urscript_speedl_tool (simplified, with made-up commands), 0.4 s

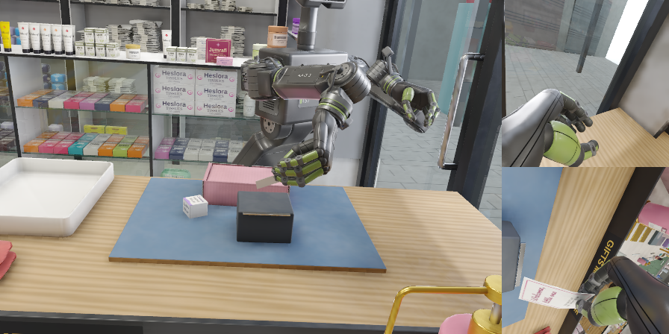R 72 294 756, -88 47 -9, 38 57 -73, 0, tips 15 42 124, 21 52 125, 4 57 124, -12 49 121, -28 52 110. L 469 254 1126, -14 55 -82, -96 13 25, 20, tips 15 -29 125, 21 -65 126, 4 -64 125, -13 -65 121, -27 -66 109. Base. Camera 1357, 2 35 94, 100 -6 0

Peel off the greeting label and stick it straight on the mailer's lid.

right: speedl(in_tool([0.003, 0.001, -0.003, 0.00, 0.00, 0.00]), a=5)
right: rq_move(255)
right: set_thumb([0.000, 0.002, 0.000])
right: set_index([0.000, -0.002, -0.001])
right: set_middle([0.000, -0.003, -0.001])
right: set_ring([0.000, 0.000, 0.000])
right: set_little([0.000, 0.000, 0.000])
left: speedl(in_tool([0.000, 0.000, 0.000, 0.00, 0.00, 0.00]), a=5)
left: rq_move(202)
left: set_thumb([0.000, 0.000, 0.000])
left: set_index([0.000, 0.000, 0.000])
left: set_middle([0.000, 0.000, 0.000])
left: set_ring([0.000, 0.000, 0.000])
left: set_little([0.000, 0.000, 0.000])
set_base([0.000, 0.000, 0.000])
